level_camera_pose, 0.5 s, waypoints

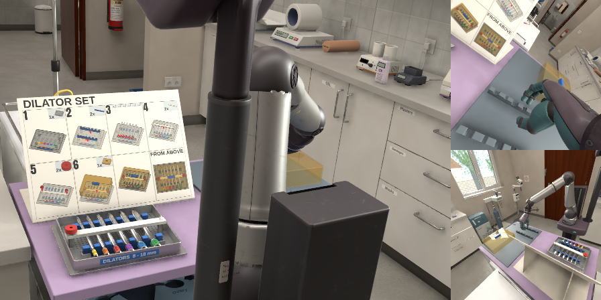R 158 588 1302, 0 100 0, -44 0 90, 34, tips 14 22 125, 24 71 125, 6 71 125, -10 41 66, -22 39 60. Base. Camera 679, 3 36 93, 100 -8 0
R539647576500600500456500590034t500500500i500500500m500500500r500500500l500500500 B500500500

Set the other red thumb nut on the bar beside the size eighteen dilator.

R584651575500600500417500556034t499499500m500499500l501500500
